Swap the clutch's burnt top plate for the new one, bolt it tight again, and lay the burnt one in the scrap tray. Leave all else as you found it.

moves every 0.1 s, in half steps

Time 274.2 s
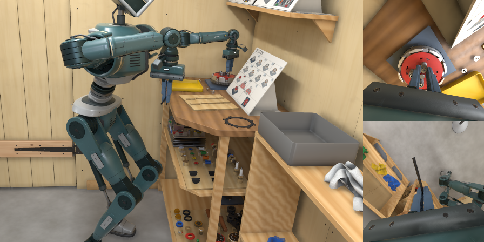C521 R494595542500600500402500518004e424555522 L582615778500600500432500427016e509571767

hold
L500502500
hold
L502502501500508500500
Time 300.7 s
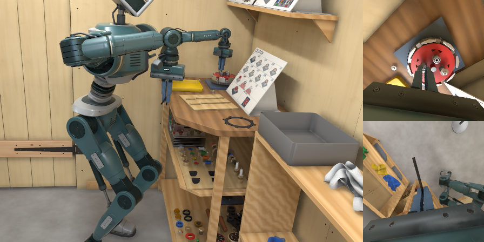C521 R494595542500600500402500517004e424553522 L571615787500600500568500426007e498571775

L501500498500612500500
L501500498500572500500
hold
hold
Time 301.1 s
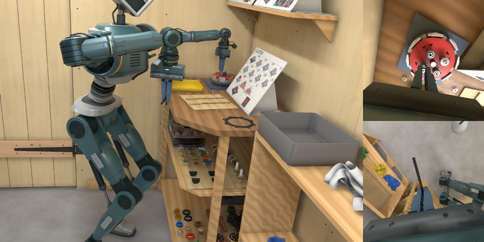C521 R494595542500600500402500517004e424553522 L571615786500600500532500405007e498571775

hold
L500500500500500500510
L500498500500492500508
L500498500500454500500
L500500500500412500500
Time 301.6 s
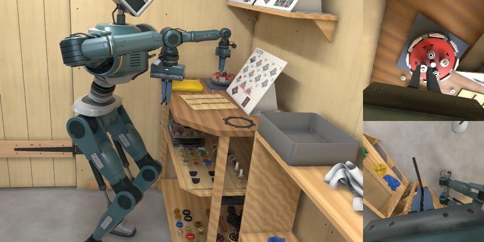C521 R494595542500600500402500518004e424553522 L571615786500600500544500410015e498571775

L500500500500390500500
L500500500500386500500
L499500502500386500500
L499500502500386500500
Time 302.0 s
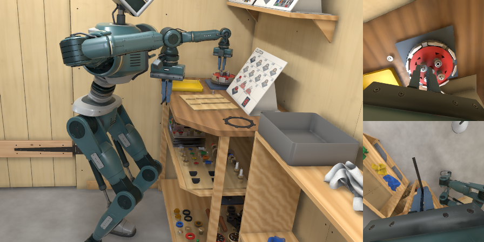C521 R494595542500600500402500517004e424553522 L571615786500600500596500471015e498571775

L500500500500386500500
L500500500500386500500
Re499500502 L500500500500386500500e500494500
L500500500500386500500
